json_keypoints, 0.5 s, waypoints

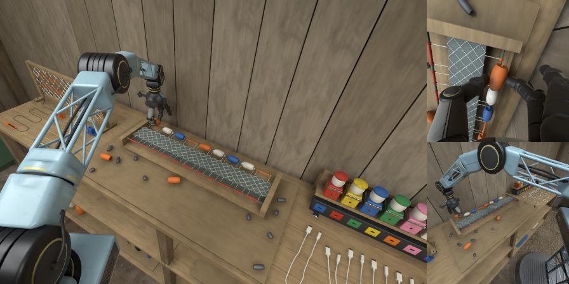R 956 -54 108, -3 1 -100, 94 -33 -3, 30, tips 0 -29 176, 30 95 176, 0 24 178, -30 99 175. Base. Camera -111 -324 878, 76 -4 -65, 1 -100 7
{"arm": {"points": [959.8, -55.6, 228.3, 932.7, -45.8, 109.3, 979.4, -62.1, 107.6], "thumb": [0.0, -28.8, 175.6], "index": [30.3, 94.5, 175.8], "middle": [0.0, 24.0, 177.7], "ring": [-30.3, 98.7, 175.2]}, "base": [0.0, 0.0, 0.000]}

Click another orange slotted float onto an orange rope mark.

{"arm": {"points": [960.5, -54.8, 205.6, 940.8, -49.7, 86.2, 972.2, -57.5, 85.1], "thumb": [0.0, 8.5, 157.6], "index": [30.3, 96.0, 175.2], "middle": [0.0, -28.3, 145.4], "ring": [-30.3, 96.4, 174.8]}}
